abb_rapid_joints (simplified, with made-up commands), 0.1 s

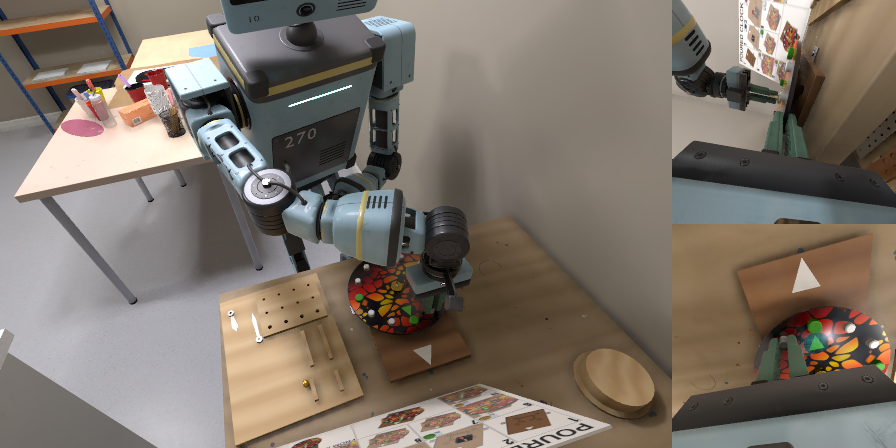R joints 102 2 -85 51 -101 88 -117, 607 -29 58, 0 -1 -100, -26 -97 0, 12. L joints 24 4 -64 104 -80 -61 -13, 413 -47 34, 100 -8 0, 0 -1 -100, 6. Torso joints 449. Base. Camera 873 -361 685, -65 33 -69, 51 85 -8
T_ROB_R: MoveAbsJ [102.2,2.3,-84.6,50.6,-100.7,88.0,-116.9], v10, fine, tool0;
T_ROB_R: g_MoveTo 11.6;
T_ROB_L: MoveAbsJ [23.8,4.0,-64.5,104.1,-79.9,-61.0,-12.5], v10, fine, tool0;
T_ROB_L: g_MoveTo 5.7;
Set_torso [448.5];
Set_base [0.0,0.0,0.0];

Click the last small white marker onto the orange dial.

T_ROB_R: MoveAbsJ [101.9,2.2,-84.8,50.4,-100.9,87.6,-117.0], v30, fine, tool0;
T_ROB_R: g_MoveTo 0.0;
T_ROB_L: MoveAbsJ [23.7,4.0,-64.4,104.1,-79.5,-61.1,-12.4], v20, fine, tool0;
T_ROB_L: g_MoveTo 0.0;
Set_base [-0.1,0.0,0.0];
